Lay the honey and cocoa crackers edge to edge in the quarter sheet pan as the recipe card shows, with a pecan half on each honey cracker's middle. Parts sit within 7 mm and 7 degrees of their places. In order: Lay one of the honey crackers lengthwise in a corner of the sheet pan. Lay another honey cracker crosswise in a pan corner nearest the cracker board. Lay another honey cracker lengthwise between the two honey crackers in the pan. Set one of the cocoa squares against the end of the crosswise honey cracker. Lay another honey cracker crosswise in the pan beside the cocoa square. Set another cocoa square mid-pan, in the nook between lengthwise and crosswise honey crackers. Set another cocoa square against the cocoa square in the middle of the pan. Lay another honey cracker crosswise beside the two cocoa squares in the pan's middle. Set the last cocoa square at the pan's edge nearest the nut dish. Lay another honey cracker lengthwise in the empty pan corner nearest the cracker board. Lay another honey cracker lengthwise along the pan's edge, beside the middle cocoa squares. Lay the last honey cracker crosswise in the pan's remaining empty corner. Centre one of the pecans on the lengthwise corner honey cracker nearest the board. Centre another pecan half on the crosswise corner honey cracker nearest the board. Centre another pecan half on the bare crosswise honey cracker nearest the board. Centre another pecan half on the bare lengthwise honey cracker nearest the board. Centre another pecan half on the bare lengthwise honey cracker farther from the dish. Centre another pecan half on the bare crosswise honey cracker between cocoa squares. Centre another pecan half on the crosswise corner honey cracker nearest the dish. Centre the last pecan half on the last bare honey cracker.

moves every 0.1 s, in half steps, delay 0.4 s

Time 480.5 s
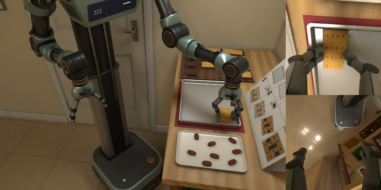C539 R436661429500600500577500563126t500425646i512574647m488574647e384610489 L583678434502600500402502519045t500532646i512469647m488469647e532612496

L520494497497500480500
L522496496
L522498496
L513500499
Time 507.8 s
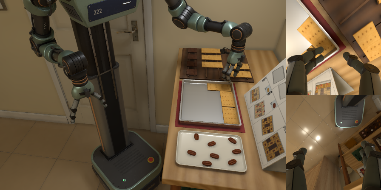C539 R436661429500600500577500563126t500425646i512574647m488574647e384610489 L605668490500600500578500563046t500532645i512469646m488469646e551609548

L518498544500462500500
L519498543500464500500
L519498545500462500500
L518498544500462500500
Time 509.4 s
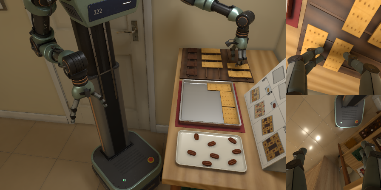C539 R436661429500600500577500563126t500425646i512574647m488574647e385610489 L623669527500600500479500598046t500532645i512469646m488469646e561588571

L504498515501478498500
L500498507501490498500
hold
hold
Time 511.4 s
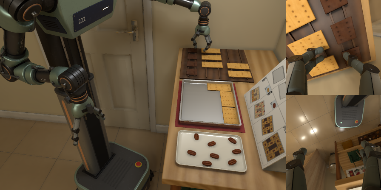C539 R441661403500600500549500587126t500425646i512574647m488574647e372610443 L581668573500600500419500558046t500532645i512469646m488469646e510584583

hold
hold
hold
hold
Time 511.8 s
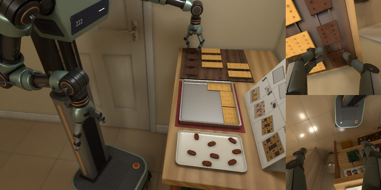C539 R443661399500600500545500589126t500425646i512574647m488574647e372610433 L573668576500600500416500554046t500532645i512469646m488469646e499584583

hold
hold
hold
L498496506500494500500
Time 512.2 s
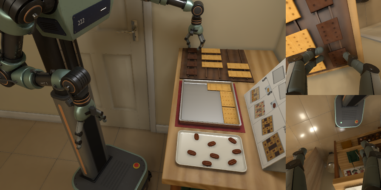C539 R443661400500600500545500589126t500425646i512574647m488574647e372610433 L574669577500600500416500554046t500532645i512469646m488469646e499584583

L498490513500486500500
L496486527500476500500
L497486539500470500500
L496488547500468500500
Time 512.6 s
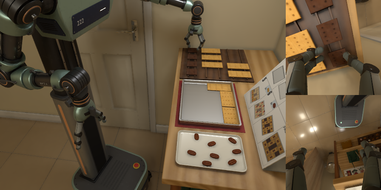C539 R443661400500600500545500589126t500425646i512574647m488574647e372610433 L574669577500600500416500554046t500532645i512469646m488469646e499584583

L498490545500468500500
L497492535501474498500
L498496520501480498500
L497498508
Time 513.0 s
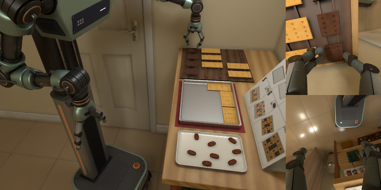C539 R443661400500600500545500589126t500425646i512574647m488574647e371610433 L574667583499600500407499538046t500532645i512469646m488469646e500580585

L497498500500496500500
hold
hold
L502520484
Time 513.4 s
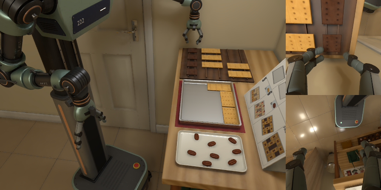C539 R443661400500600500545500589126t500425646i512574647m488574647e372610433 L574666590500600500402500521046t500532645i512469646m488469646e500577587

L505542472500498500500
L504542473
L501526488
L497518498
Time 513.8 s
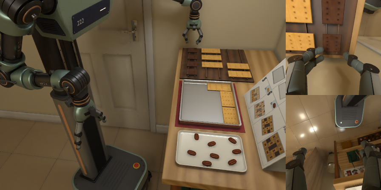C539 R443661400500600500545500589126t500425646i512574647m488574647e371610433 L574666590500600500402500520046t500532645i512469646m488469646e500577587

L496516499
hold
L498502499
hold
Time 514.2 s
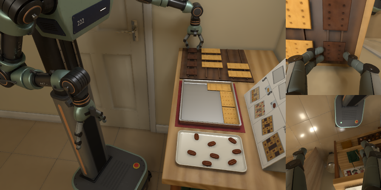C539 R443661400500600500545500589126t500425646i512574647m488574647e372610433 L575674586500600500402500519046t500532645i512469646m488469646e501586581

Lt500496500i500504500m500503500
Lt500492500i500507500m500506500
Lt500496499i500503500m500502500
Lt500495499i500505500m500504500
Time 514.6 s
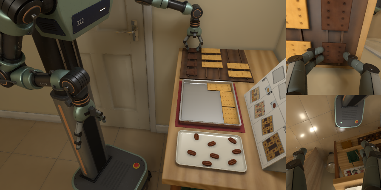C539 R443661400500600500545500589126t500425646i512574647m488574647e372610433 L574676586500600500402500519046t500532645i512469646m488470646e501588579

Li500504499
hold
Lm500504499
hold
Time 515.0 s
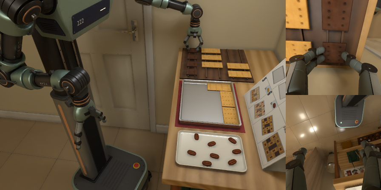C539 R443661400500600500545500589126t500425646i512574647m488574647e372610433 L575676586500600500402500519039t500528645i512472646m488472646e501588579

hold
L496492499
L497482498
L498472489
L497468473
L495470448
L493476424
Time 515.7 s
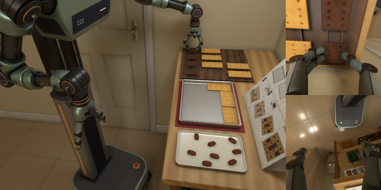C539 R443661400500600500545500589126t500425646i512574647m488574647e372610433 L574675586500600500402500519039t500528645i512472646m488472646e501588580

L492484404
L491492391
L492498384
L492498384
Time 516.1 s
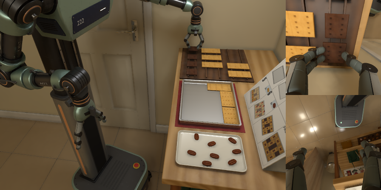C539 R443661400500600500545500589126t500425646i512574647m488574647e372610433 L574670578500600500402500519039t500528645i512472646m488472646e500584583

L492498387
L492498384
L492498387
L492498387
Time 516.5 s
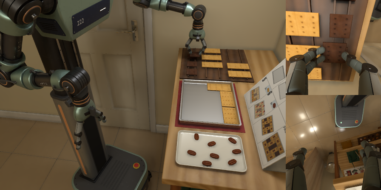C539 R443661400500600500545500589126t500425646i512574647m488574647e372610433 L573669556500600500402500519039t500528645i512472646m488472646e498591578

L491498388
L490500385
L490504385
L490508385
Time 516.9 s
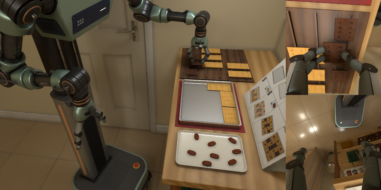C539 R443661400500600500545500589126t500425646i512574647m488574647e372610433 L572669532500600500402500519039t500528645i512472646m488472646e498604564

L490508400
L492506414
L494504439
L497502463
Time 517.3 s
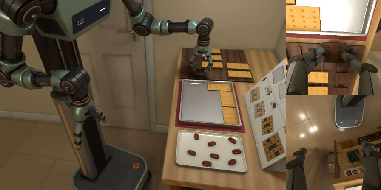C539 R443661400500600500545500589126t500425646i512574647m488574647e372610433 L570669508500600500402500519039t500528645i512472646m488472646e498615543

L497502483498500499500
hold
hold
hold
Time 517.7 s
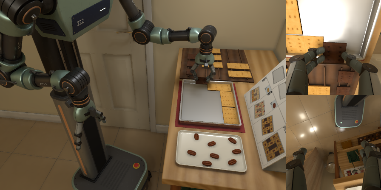C539 R443661399500600500545500589126t500425646i512574647m488574647e372610433 L569671491500600500402500519039t500528645i512472646m488472646e497618525

L497498500
hold
L496502499
L497508498
L495514497
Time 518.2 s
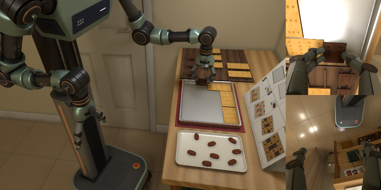C539 R443661400500600500545500589126t500425646i512574647m488574647e372610433 L569671490500600500402500519039t500528645i512472646m488472646e497619523

L497518498
L497518500
L499516504
L498512506
L498510506
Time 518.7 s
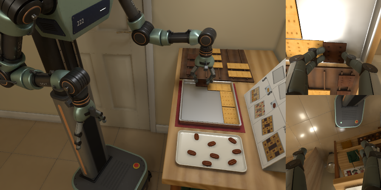C539 R443661400500600500545500589126t500425646i512574647m488574647e372610433 L569673490500600500402500519039t500528645i512472646m488472646e497619523

L499506502
L503502500
Lt500496499i500503500m500503500
Lt500499500i500501500m500501500
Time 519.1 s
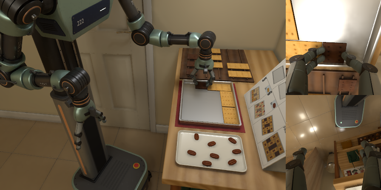C539 R443661399500600500545500589126t500425646i512574647m488574647e372610433 L569677490500600500402500519039t500528645i512472646m488472646e496619523

Lt500502500i500498500m500498500
Lt500504500i500497500m500497500
hold
Lt500502500
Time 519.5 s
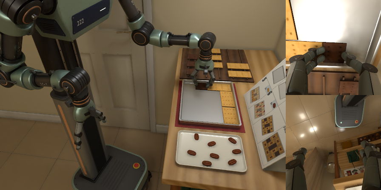C539 R443661400500600500545500589126t500425646i512574647m488574647e372610433 L569678490500600500402500519039t500528645i512472646m488472646e497619522

L497496500
L497490500
L497488500
hold
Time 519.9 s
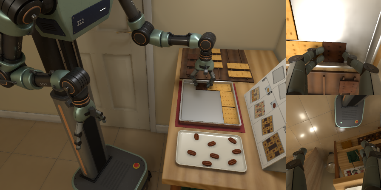C539 R443661400500600500545500589126t500425646i512574647m488574647e372610433 L569678490500600500402500519045t500532645i512470646m488470647e497619522

hold
hold
L500490500
L499480502
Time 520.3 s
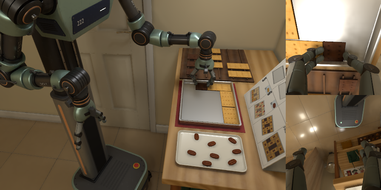C539 R443661400500600500545500589126t500425646i512574647m488574647e372610433 L569677490500600500402500519045t500532645i512470646m488470647e497619523

L501470506500508500500
L503466510500516500500
L511468520500526500500
L518476530500534500500
L522486538500540500500
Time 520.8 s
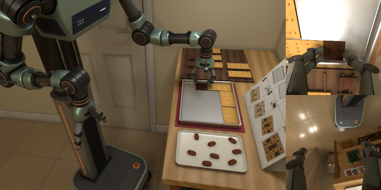C539 R443661399500600500545500589126t500425646i512574647m488574647e372610433 L569674490500600500402500520045t500532645i512470646m488470647e497619523

L523494543500540500500
L525498545500538500500
L526498546500540500500
L525498545500538500500
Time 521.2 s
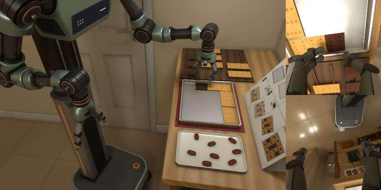C539 R443661399500600500545500589126t500425646i512574647m488574647e372610433 L573669495500600500408500540045t500532645i512470646m488470647e499617526

L525496545501538498500
L525496545501540498500
L525498545500540500500
L525498545500538500500
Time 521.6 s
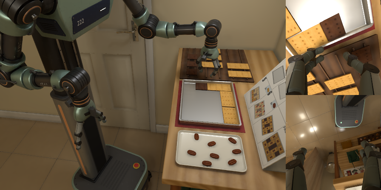C539 R443661400500600500545500589126t500425646i512574647m488574647e372610433 L578669504500600500423500564045t500532645i512470646m488470647e504614533

L526498546500538500500
L525498545500538500500
L525498545500540500500
L526496543501540498500
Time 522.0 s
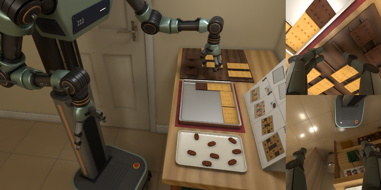C539 R443661400500600500545500589126t500425646i512574647m488574647e372610433 L584669514500600500445500583045t500532645i512470646m488470647e508611538

L526498543501538498500
L526498543498538499500
L525500545500540500500
L523500541500540500500
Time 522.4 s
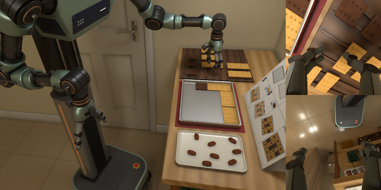C539 R443661400500600500545500589126t500425646i512574647m488574647e372610433 L590669523499600500470500595045t500532645i512470646m488470647e512607542

L518502533501538498500
L512500521501530498500
L507498515501522498500
L503496507500512500500
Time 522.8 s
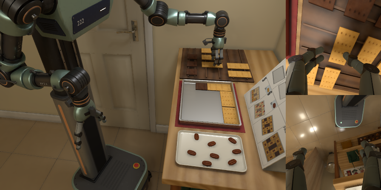C539 R443661400500600500545500589126t500425646i512574647m488574647e372610433 L596669532499600500498500600045t500532645i512470646m488470647e517603544

hold
hold
hold
hold
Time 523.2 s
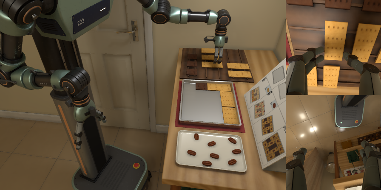C539 R443661400500600500545500589126t500425646i512574647m488574647e372610433 L599670537500600500518500598045t500532645i512470646m488470647e520600544

L478506504
L462516505
L469520505
L487516501
L496518499
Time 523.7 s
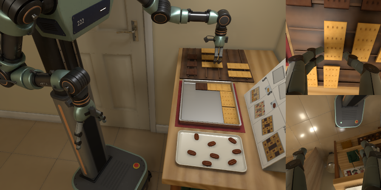C539 R443661400500600500545500589126t500425646i512574647m488574647e372610433 L598670537500600500519500598045t500532645i512470646m488470647e520600544

L498518499
hold
L498500499
hold
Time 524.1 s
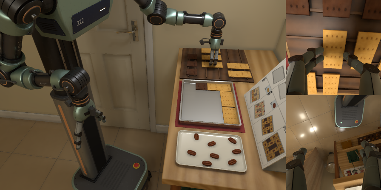C539 R443661400500600500545500589126t500425646i512574647m488574647e371610433 L594674538500600500519500598045t500532645i512470646m488470647e516602547

Lt500496500i500504500m500504500
Lt500492500i500507500m500507500
Lt500496500i500503500m500503500
Lt500495499i500504499m500505499
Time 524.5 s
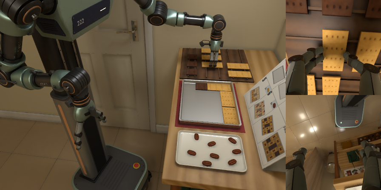C539 R443661400500600500545500589126t500425646i512574647m488574647e372610433 L594676538500600500519500598045t500532645i512470646m488470646e516603546

Li500504499
hold
hold
L497492500
L498482499
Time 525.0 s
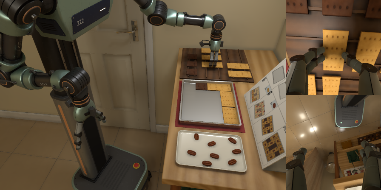C539 R443661400500600500545500589126t500425646i512574647m488574647e372610433 L594676538500600500519500598039t500529646i512473647m488472647e516603546

L497472490
L489468477
L481470455
L474478433
L470486410
L466494402
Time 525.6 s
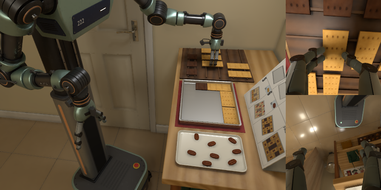C539 R443661400500600500545500589126t500425646i512574647m488574647e372610433 L594673537500600500519500598039t500529646i512473647m488473647e516603547

L464496399
L464498399
L465498397
L466500400
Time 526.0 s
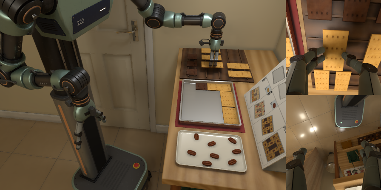C539 R443661400500600500545500589126t500425646i512574647m488574647e372610433 L589669524500600500519500598039t500529646i512473647m488473647e512607543

L465504397
L466506400
L469506409
L472508422
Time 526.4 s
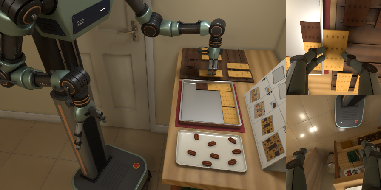C539 R443661400500600500545500589126t500425646i512574647m488574647e372610433 L582669503500600500518500598039t500529646i512473647m488473647e508613530

L481506447
L488502469
L493500485
hold
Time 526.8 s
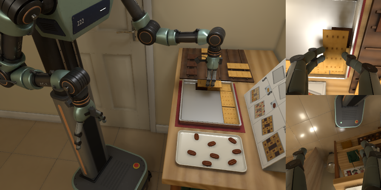C539 R443661399500600500545500589126t500425646i512574647m488574647e372610433 L576670481500600500519500598039t500529646i512473647m488473647e503615514

hold
hold
L497498500
L497500500
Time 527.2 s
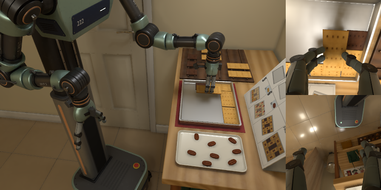C539 R443661399500600500545500589126t500425646i512574647m488574647e372610433 L573671473500600500519500598039t500529646i512473647m488473647e501615508

L496506502
L497512505
L498516503
L499518502
L499518502
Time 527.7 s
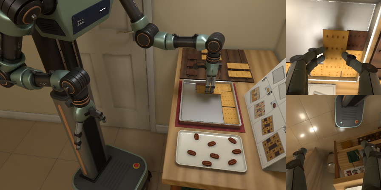C539 R443661399500600500545500589126t500425646i512574647m488574647e371610433 L573672473500600500519500598039t500529646i512473647m488473647e501615508

L497514500
L497510500
L497506500
L500504503
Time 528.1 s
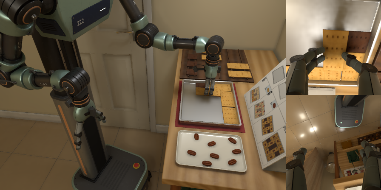C539 R443661400500600500545500589126t500425646i512574647m488574647e372610433 L573676474500600500519500598039t500529646i512473647m488473647e501616508

Lm500504499
L500498503t500497499i500502499m500502499
Lt500501500i500499500m500499500
L499498502t500503500i500497500m500497500
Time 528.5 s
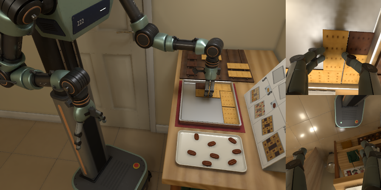C539 R443661399500600500545500589126t500425646i512574647m488574647e372610433 L573678474500600500519500598039t500529646i512473647m488473647e501616508

Li500496500m500496500
Li500497500m500497500
hold
L499492502
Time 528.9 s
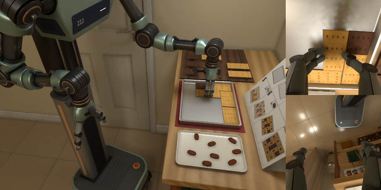C539 R443661399500600500545500589126t500425646i512574647m488574647e372610433 L573678474500600500519500598040t500529645i512472646m488472646e501615508

L499488502
L497490500
hold
hold
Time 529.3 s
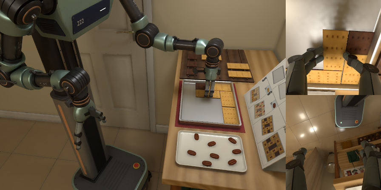C539 R443661399500600500545500589126t500425646i512574647m488574647e372610433 L573678474500600500519500598045t500531646i512469646m488469646e501615508

hold
L499490502
L498480503
L496470512
L494466525
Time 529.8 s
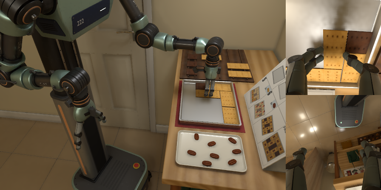C539 R443661399500600500545500589126t500425646i512574647m488574647e372610433 L573677474500600500519500598045t500532646i512469646m488469646e501615508

L493468551
L488476575
L485488597
L484496606
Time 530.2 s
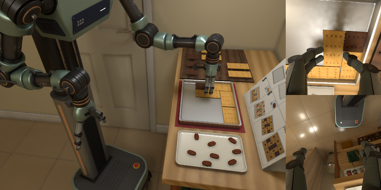C539 R443661399500600500545500589126t500425646i512574647m488574647e372610433 L573672475500600500519500598045t500532646i512469646m488469646e501616509

L482500612
L483502608
L484502602
L486500586
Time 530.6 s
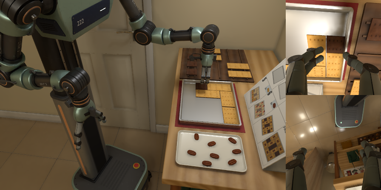C539 R443661399500600500545500589126t500425646i512574647m488574647e371610433 L570669492500600500519500598045t500532646i512469646m488469646e499618522

L489500561
L492500536
L497498515
hold
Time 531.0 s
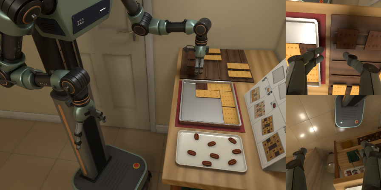C539 R443661400500600500545500589126t500425646i512574647m488574647e372610433 L567669514500600500519500598045t500532646i512469646m488469646e496615545

L498498499
hold
L494500501
L479508505
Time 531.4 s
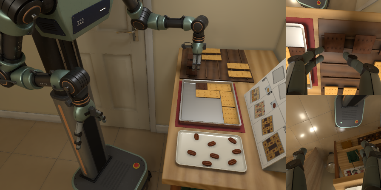C539 R443661400500600500545500589126t500425646i512574647m488574647e372610433 L566669521500600500519500598045t500532646i512469646m488469646e495611555

L465516507501502498500
L472518505
L487518501
L497518498
